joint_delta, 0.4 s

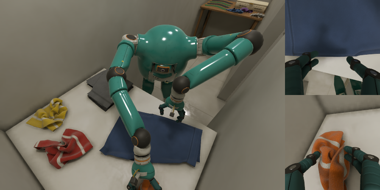R joints 120 34 -101 45 -98 36 -21, 842 -94 857, 72 11 -69, -17 -93 -33, 61, tips 0 -40 145, 12 38 147, -12 38 147. L joints 150 43 -117 99 -56 62 -41, 487 26 887, 1 -1 -100, -33 -94 1, 72, tips 0 45 146, 12 -44 147, -12 -44 147. Torso joints 365. Base. Camera 867 -114 1490, -65 -2 -76, -6 100 2

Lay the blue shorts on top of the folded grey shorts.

R504506502508504508498499t500501500i500501500m500501500 L504494492499506493532491t500495500i500505500m500505500 T501 B500500500
